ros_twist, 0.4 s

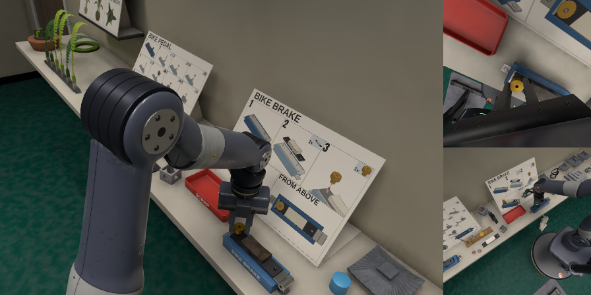R 450 1 69, -1 0 -100, 57 -82 -1, 27. Base. Camera -43 -302 702, 65 50 -57, 64 -77 6

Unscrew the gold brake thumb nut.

twist: {linear: {x: -0.001, y: -0.001, z: 0.000}, angular: {x: 0.02, y: 0.01, z: 2.07}}
gripper: {position: 0.021}
cmd_vel: {linear: {x: 0.000, y: 0.000}, angular: {z: 0.000}}
